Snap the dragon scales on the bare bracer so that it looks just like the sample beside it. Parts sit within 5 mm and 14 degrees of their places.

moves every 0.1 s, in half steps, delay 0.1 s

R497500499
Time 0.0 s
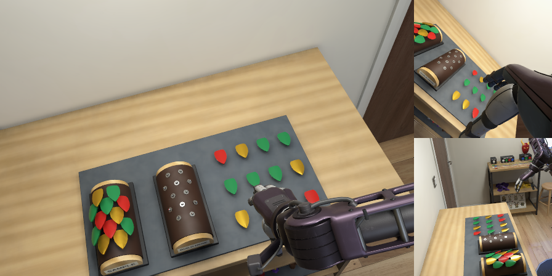C556 R513667313500600500465500594081t513490603i518589604m503590605r489590602l476588586e588610295

Rm500499500
Ri498500500m500484499r500491501l500498501
Ri496500500m500463488r500464495l502480506
Ri496500500m501452468r502446473l505455497
Ri497500500m502463463r502455456l506448474
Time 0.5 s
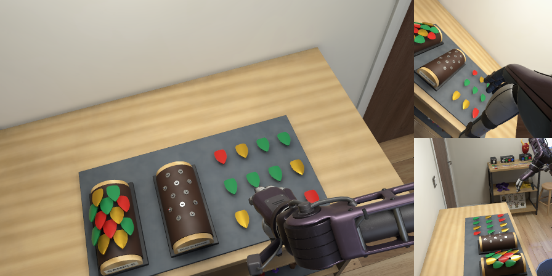C556 R513667313500600500465500594069t513490603i514589604m504554594r489556597l478568591e588610295

Rm502482471l504465460
Rm501495487
Rm500498494l500499486
Rm500500496r500500498l501500498
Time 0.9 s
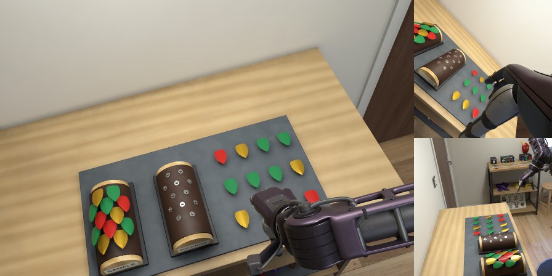C556 R513667313500600500465500594060t513489603i513589604m505536565r491533559l482533552e588610295

R499494498r500500498l500500498
R499480498l501500498e500482500
R498464496r500500498e500462500
R497450497r500500498l500500499e499450498
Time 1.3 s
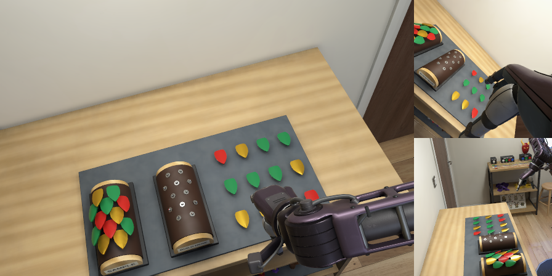C556 R513663313499600500465500594061t513489603i513589604m505537563r491533557l482532551e588606295

R497448497e499454498
R497450499e502456499
R497460499e501458502
R497476499e497466503
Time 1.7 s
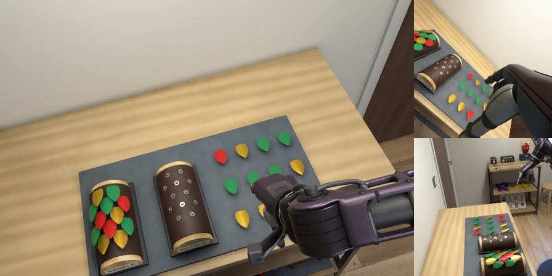C556 R513653313500600500465500594061t513489603i513589604m505537562r491533556l482532550e588597295

hold
hold
hold
hold
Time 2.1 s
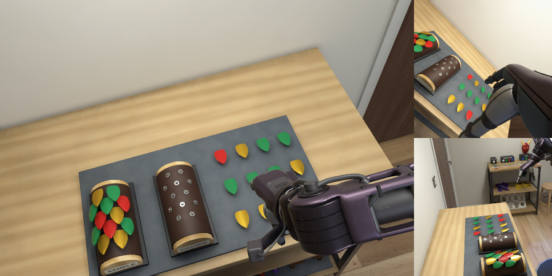C556 R513652313500600500465500594061t513489603i513589604m505537562r491533556l482532550e588595295

hold
B503499505
B512498518
B524496535
B535495550
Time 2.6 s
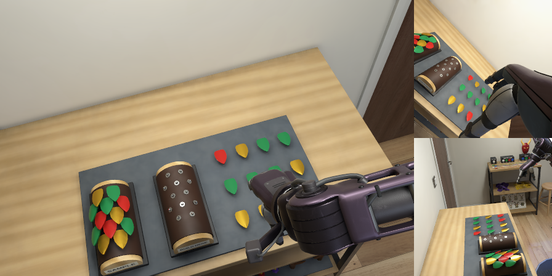C556 R510651313499600500462499593061t513489603i513589604m505537562r491533556l482532550e583595302

B544494562
B548493567
B547493567
B544494564
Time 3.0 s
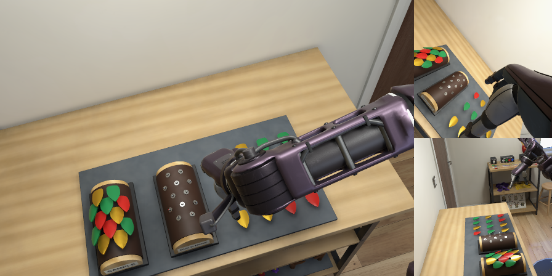C556 R488652325500600499446500584061t513489603i513589604m505537562r491533556l482532550e562595327

B537495555
B527496539
B516497523
hold
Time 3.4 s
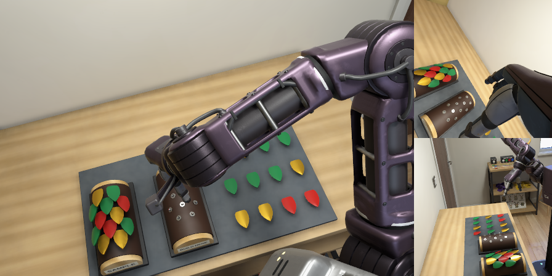C556 R469652330500600499434500575061t513489603i513589604m505537562r491533556l482532550e546595340

hold
hold
hold
hold
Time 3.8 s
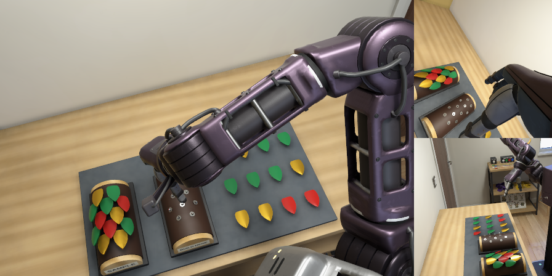C556 R470652329500600500434500575061t513489603i513589604m505537562r491533556l482532550e546595340

hold
hold
hold
R518508510t500504501i500496501
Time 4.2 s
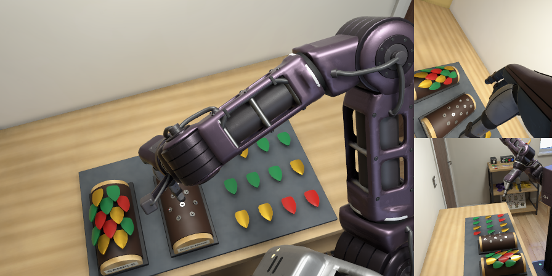C556 R469652329500600500434500575061t513489603i513589604m505537562r491533556l482532550e546595340

R536522526t500509499i499490498
R556538541500496500500t500511497i500488495
R569552550498490501500t500513490i500486487
R577562555496478502500t500512487i500489488e600570556
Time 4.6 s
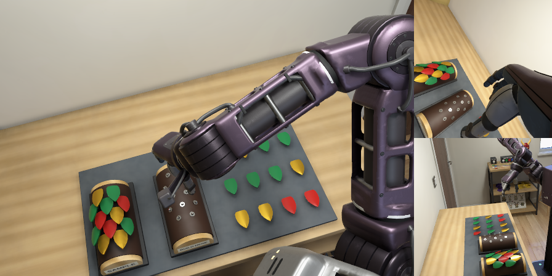C556 R477658336500600500433500574045t513499602i513577601m505537562r491533556l482532550e557601348

R577566555496470502500t500511490i500491492e613590552
R573568550496464502500t500509498i501493499m500500499r500501499l500501499e615610545
R567566547496460502500t499500499i500498499m500500499l500501500e611632538
R562562545496460502500t500501499m500500501
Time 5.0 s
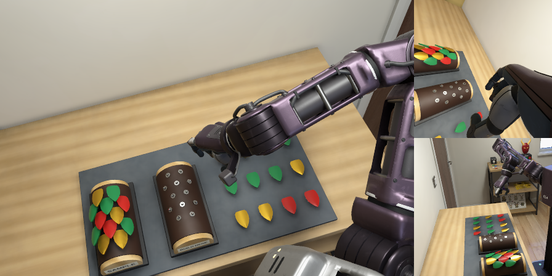C556 R493671347498600496418501557026t513512592i513565592m505537562r491534556l482533550e580623358

R559562544495460502500i500501499m500500501
R556558541495460502500
R556558541496460502500
R556560541497458503500l501499500
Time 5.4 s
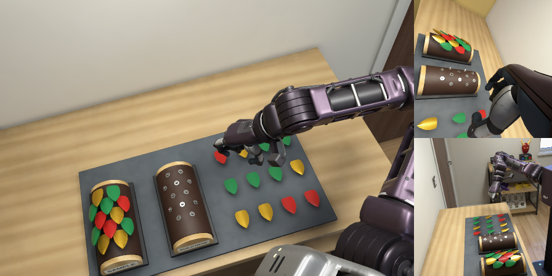C556 R505684356498600491405500532026t513512591i513566591m505537563r491534555l482533550e597645356

R554560542497458503500
R554562542496458502500
R556566543496458502500
R560572545496458502500
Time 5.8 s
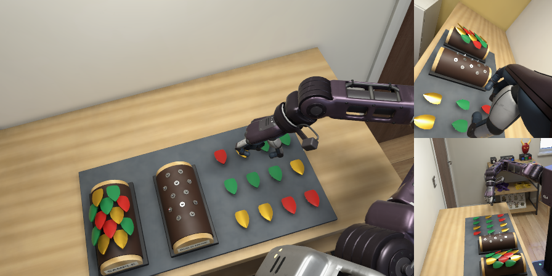C556 R517697365498599487400499503026t513512591i513566591m505537563r491534555l482532550e604656351

R563578546496460502500
R563582548499464503500
R563586546499470503500
R559588544500482500500
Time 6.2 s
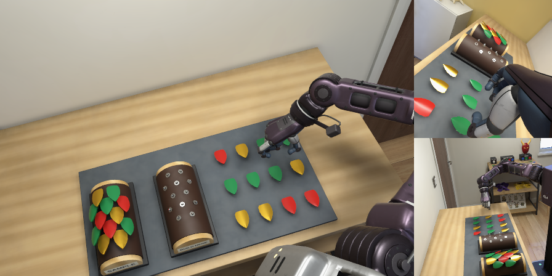C556 R530713374500599484403496477026t513512591i513566591m505537563r491534555l482532550e604657351

R553586540
R539574528
R523556516
R510532507
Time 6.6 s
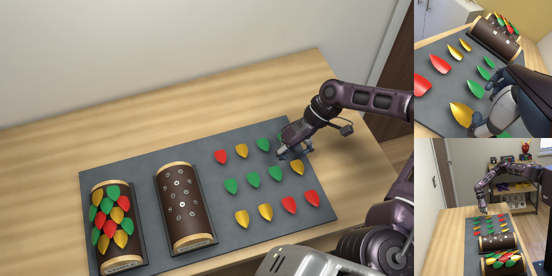C556 R540730382501599484404496472026t513512591i513566591m505537563r491534555l482532550e600658354

R503512501
hold
hold
hold
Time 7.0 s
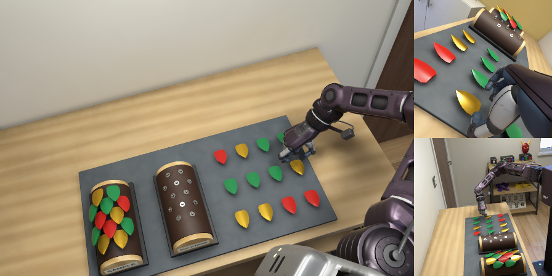C556 R541733382501599484404496472026t513512591i513566591m505537563r491534555l482532550e599658355

hold
R497498497
hold
R497496497
hold
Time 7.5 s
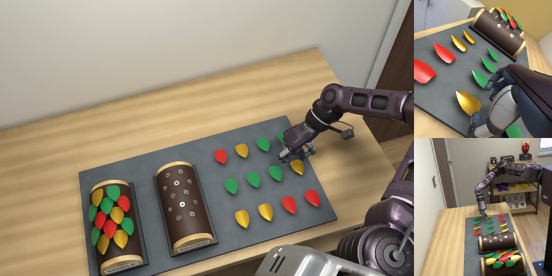C556 R541732382501599484404496472026t513512591i513566591m505537563r491534555l482532550e599658355

hold
hold
R501512497
R503526497499500498500
R504532498
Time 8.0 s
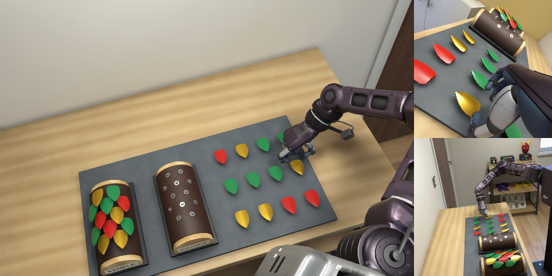C556 R541734382501599484404496472026t513512591i513566591m505537563r491534555l482532550e598658355

R502528499501502497500
R501516497e496510500
hold
hold
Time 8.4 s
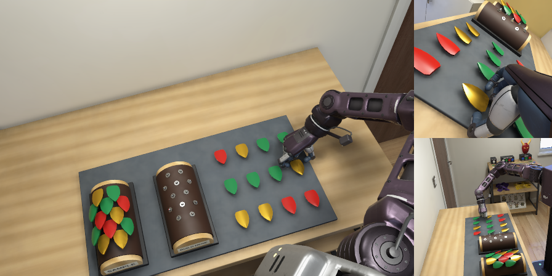C556 R542739382502599484404498473026t513512591i513566591m505537563r491534555l482532550e597659356

hold
hold
Rt500505499i500495500
hold
Rt501504500
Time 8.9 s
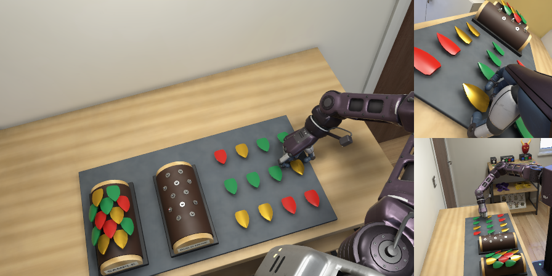C556 R542739382502599484404498473023t513514590i513563591m505537563r491534555l482532550e598659356

Rt501502500i501495500
Ri501495500
Rt500502500
Rt500503500i500500501
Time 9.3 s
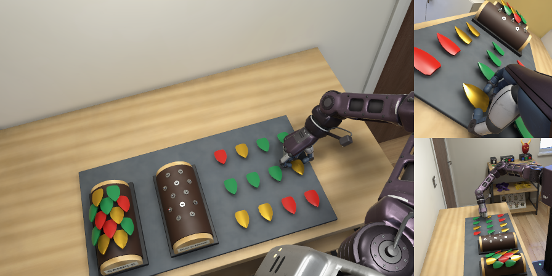C556 R542738382502599484404498473017t514517590i514558591m505537563r491534555l482532550e598659356

Rt499500500i500499500
Rt500502499i500497499m500500498r500500499l500500499
Rt500503499i500495498m500500497r500500497l500500498
R497492499t501504499i501494498
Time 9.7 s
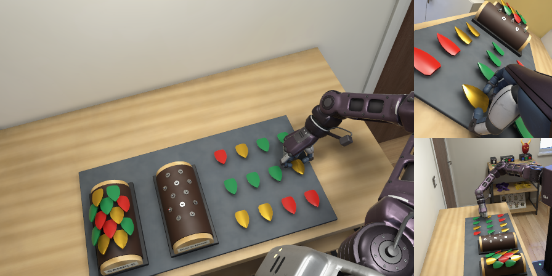C556 R542738382502599484404498473016t514518590i514558592m505537562r492534555l482532550e598659356

R497478497m500500497l501500498
R484462490m500500497r500500498l501500498
R464452474499498503500r500500498
R441448461498498505500m500500497r500500498l500500498
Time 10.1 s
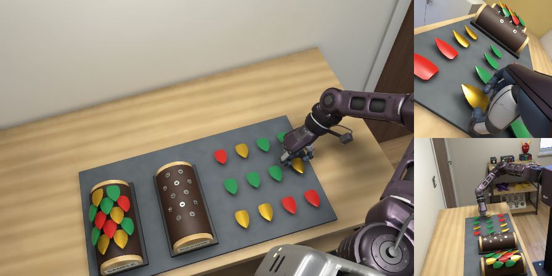C556 R540733381502599484404498473016t515519591i514558592m505537558r492534552l483533547e600659354

R423450451495500509500
R414454445494500511500t499503498m500500497r500501498l500501498
R408458441491500515500
R408464441492500517500
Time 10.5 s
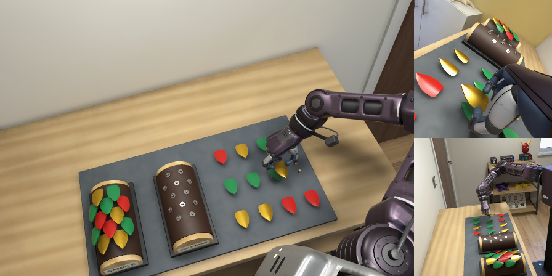C556 R524723371496598481404491472016t515519591i514558592m505537555r492534550l482533545e598657356

R408470441490500518500
R407472439490500518500
R405476440492498517500
R404478438494498516500
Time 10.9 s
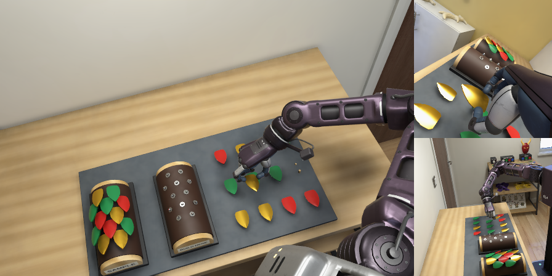C556 R505717358485596475406478473016t514519591i514558592m505537554r492535549l482534545e589656361

R402482439493500514500
R408488441494500511500
R412494445
R428504456
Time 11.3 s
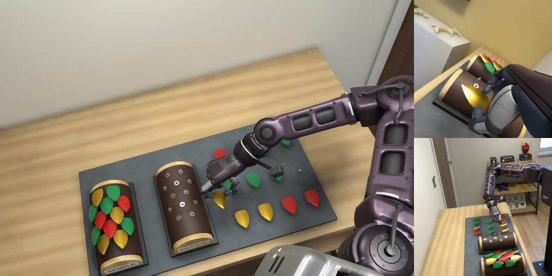C556 R485714346477593471409469473016t514519591i514558592m505537554r492535549l482534545e574655368

R448514468
R472516482
hold
hold
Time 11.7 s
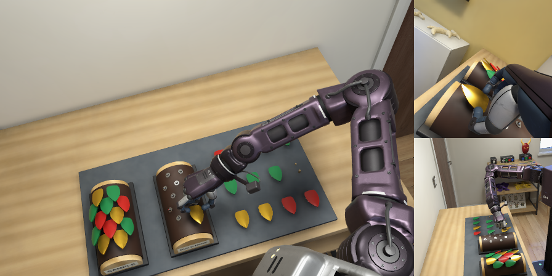C556 R476716340477593471409469473016t514519591i514558592m505537554r492535549l482534545e565655370

hold
hold
R495506498502502499500
R491512500
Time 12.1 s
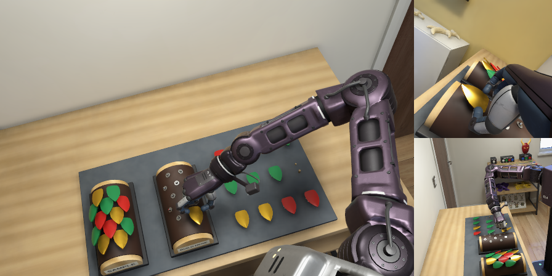C556 R476717341476593471409469474016t514519591i514558592m505537554r492535549l482534545e565655370

R491512500
R495512498
R496514495
R494518496
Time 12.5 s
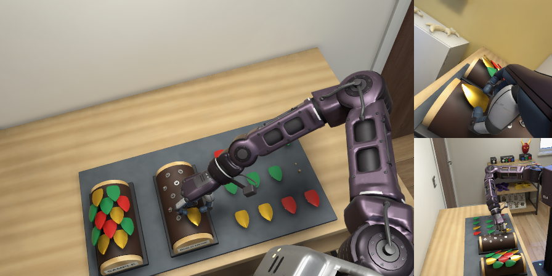C556 R474719341476593472409469474016t515519591i515558592m505537554r492535549l482534545e563657370

R492520497
R491524495
R489528496
R489528496
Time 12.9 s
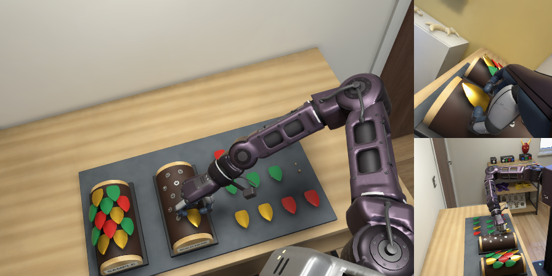C556 R474720341475593472409468474016t516519589i515559590m505537554r492535549l482534545e562658370

R489528496
R489526496499500498500
R492516497
R497504497
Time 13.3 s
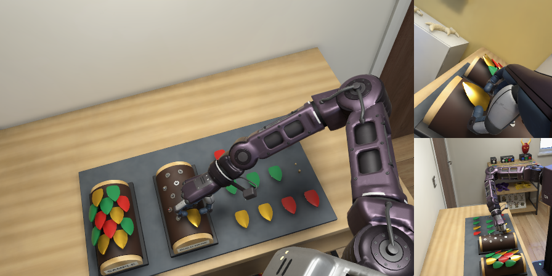C556 R474720341475593472409468474016t516519589i515559589m505537554r492535549l482534545e563658370

R499496498
R499492498
R499494498
hold
